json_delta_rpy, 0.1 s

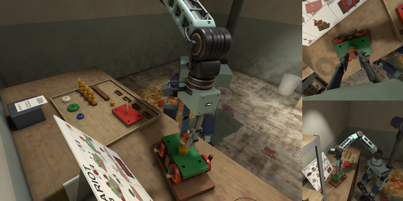R 556 -83 155, 2 0 -100, -87 -49 -2, 34. Base. Camera 935 -157 535, -82 -9 -56, -14 99 4

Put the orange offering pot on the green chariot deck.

{"arm": {"position": {"x": 0.0, "y": 0.0, "z": -2.1}, "grip": 0.17}}
